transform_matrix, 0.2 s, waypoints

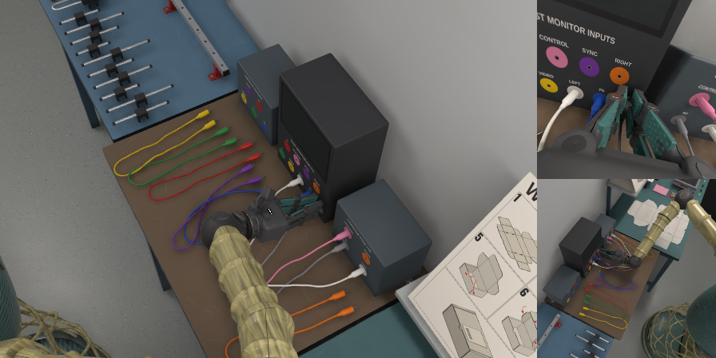R 826 -119 65, 95 -1 -30, -1 -100 0, 11. Camera 367 -743 1333, 27 48 -83, 87 -49 0
matrix: 0.304 -0.013 0.953 0.826 -0.002 -1.000 -0.013 -0.119 0.953 0.002 -0.304 0.065; gripper: 0.011

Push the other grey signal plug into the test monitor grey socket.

matrix: 0.304 -0.011 0.952 0.826 -0.003 -1.000 -0.010 -0.120 0.953 0.000 -0.304 0.065; gripper: 0.022
